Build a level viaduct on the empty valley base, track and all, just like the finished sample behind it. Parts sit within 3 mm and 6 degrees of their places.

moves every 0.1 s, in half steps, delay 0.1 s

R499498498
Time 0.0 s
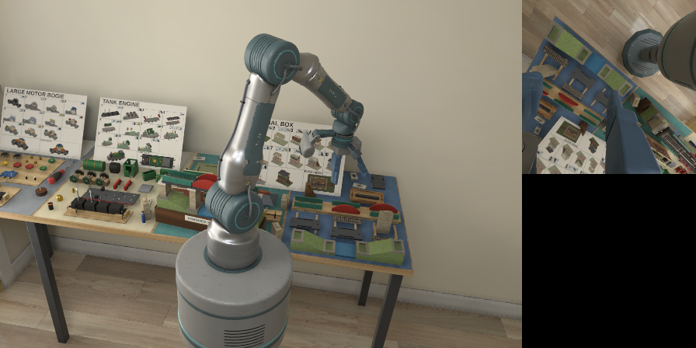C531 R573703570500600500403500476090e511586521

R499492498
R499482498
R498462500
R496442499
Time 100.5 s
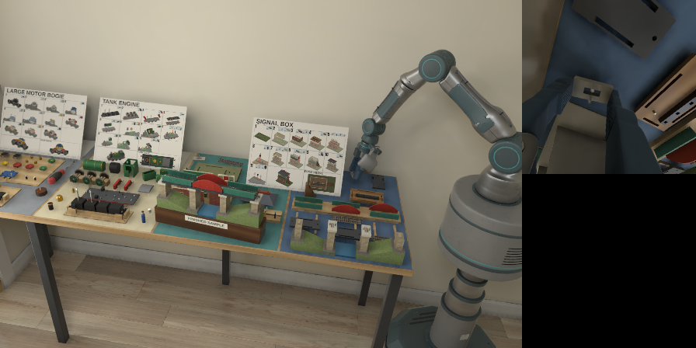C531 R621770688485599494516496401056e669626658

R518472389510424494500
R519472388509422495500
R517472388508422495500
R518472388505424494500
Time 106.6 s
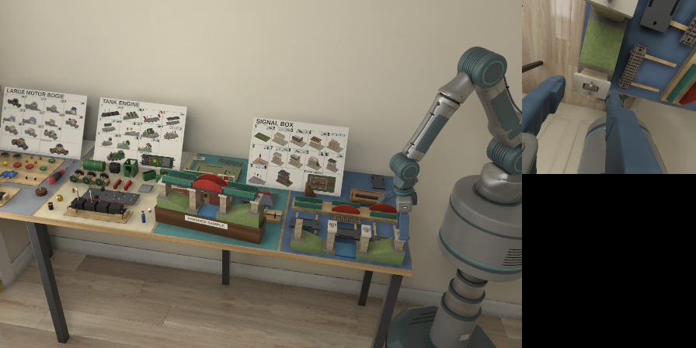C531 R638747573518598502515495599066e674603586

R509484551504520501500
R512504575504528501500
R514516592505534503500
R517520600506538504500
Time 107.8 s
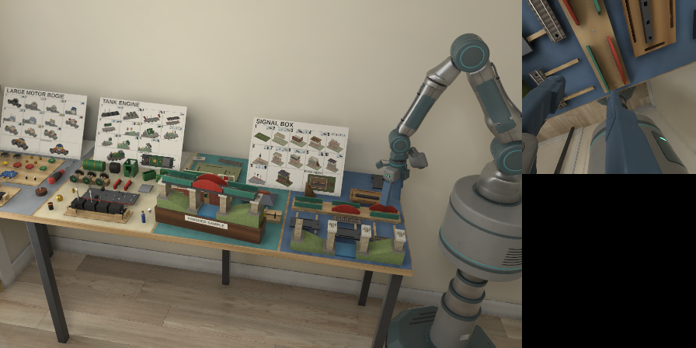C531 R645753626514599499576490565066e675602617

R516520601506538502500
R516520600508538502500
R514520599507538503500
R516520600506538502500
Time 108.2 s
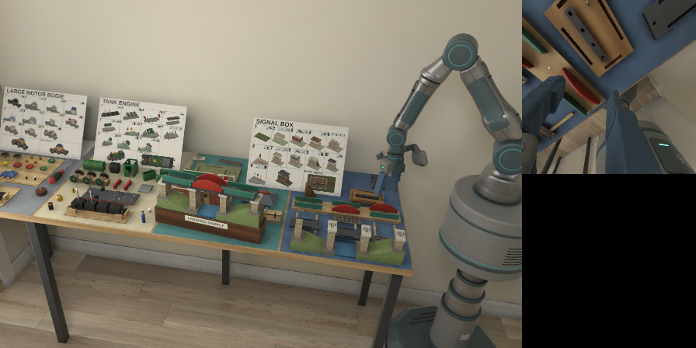C531 R649757648512599499591490541066e675606632

R514520602506538502500
R515520601506538501500
R516520599506538503500
R515520597506538502500
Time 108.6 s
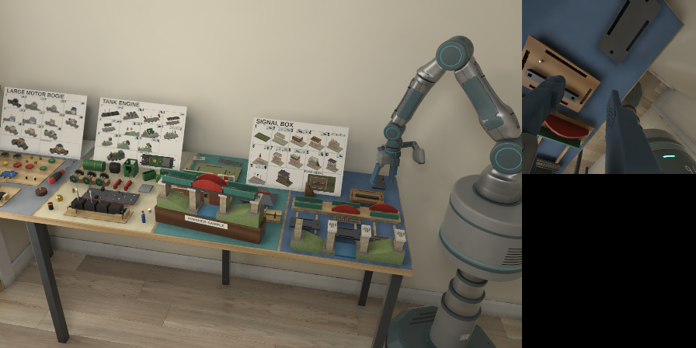C531 R652762669510599498599490513066e676611646

R515520592504536502500
R511522571504528500500
R508524547504518499500
R504522522
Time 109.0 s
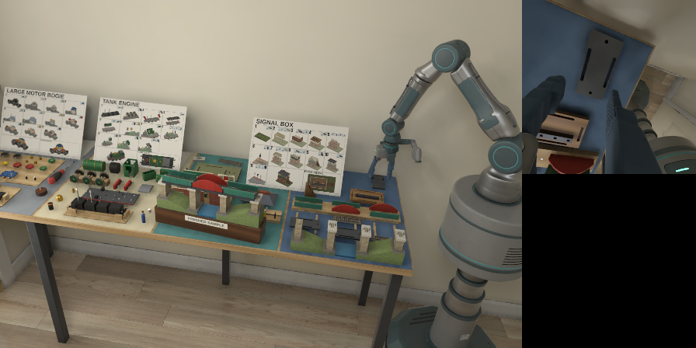C531 R655767688509600498599491488066e679618658

R502516508502502502500
R500510500
R502506498
hold
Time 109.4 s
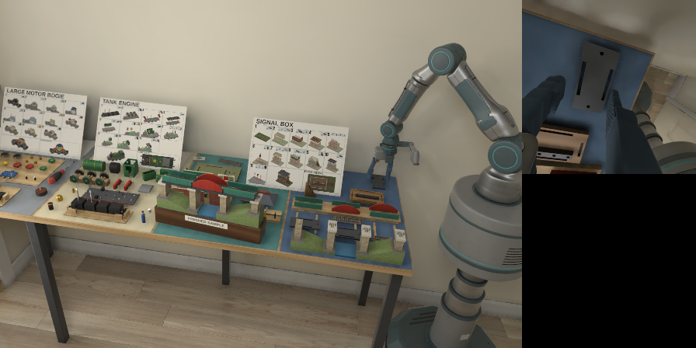C531 R655771691508600498598492484066e678621662

R502500500
R502500500
hold
hold
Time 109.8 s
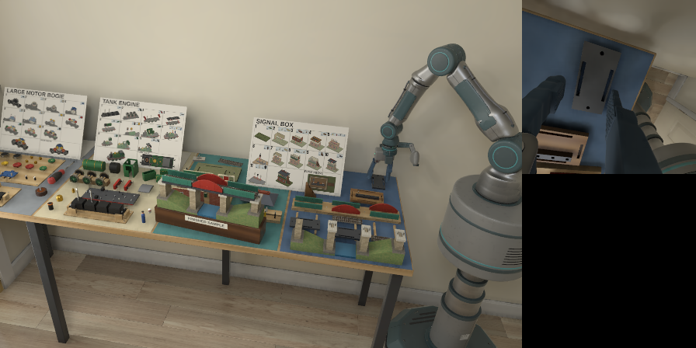C531 R655772691508600499598492484066e677622662

hold
hold
hold
R502496498
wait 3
R504502497
R505508497
R505516497
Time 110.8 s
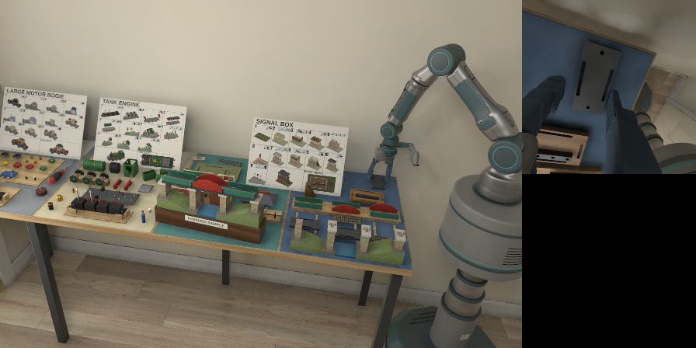C531 R655772691508600499598492484066e677622662

R504520497
R500518498
R500510498
R500504500
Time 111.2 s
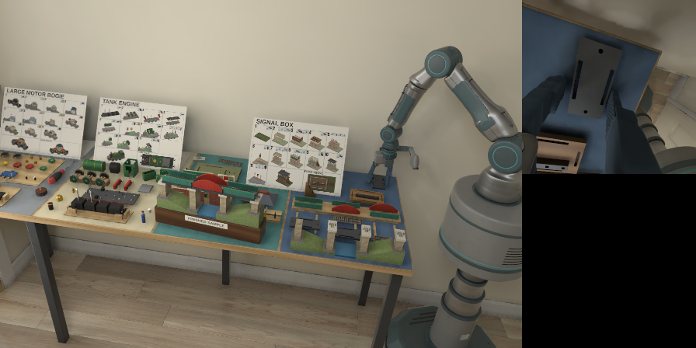C531 R655777691508600498598492484066e676625664

hold
hold
R502498500500502500460
R502498500500502500460
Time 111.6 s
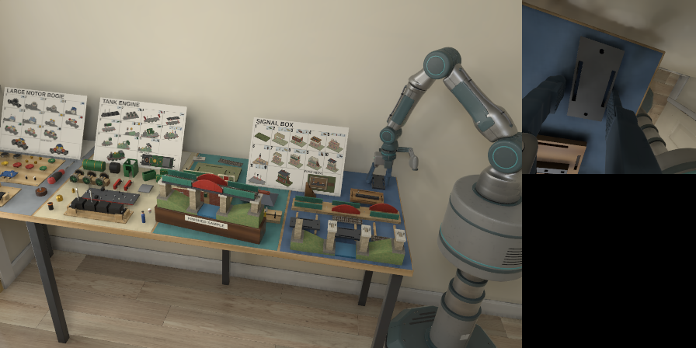C531 R655777691508600499598492484066e675626664

R502498498500500500460
R502496498500500500490
R502496498500500500490
R502498500500500500490
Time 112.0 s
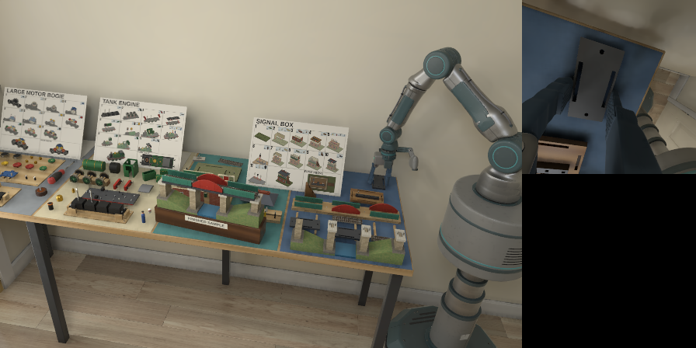C531 R655777691508600498598491483056e675626664

hold
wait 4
R502488498
R500476498500502500500
R488460492502518502500
